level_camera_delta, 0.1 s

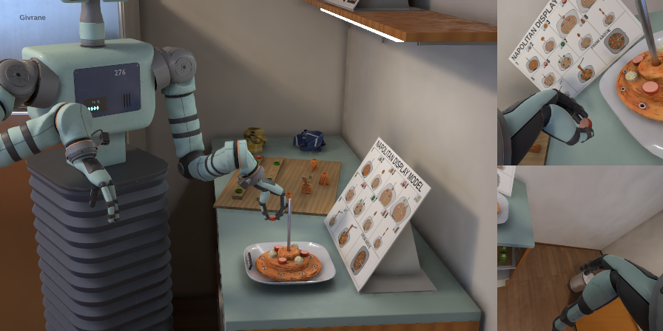R -304 502 1199, 0 100 0, 64 0 -77, 81, tips 13 -10 103, 18 89 104, 3 90 105. L 69 662 1547, 0 100 1, -98 0 -22, 17, tips 12 -24 105, 18 -52 106, 3 -53 105. Base. Camera 752, 0 32 95, 100 0 0

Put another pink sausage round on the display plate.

R500500500t500500500i500500500 L502502450499485501485t501494499i499503499m500501499 B500500500
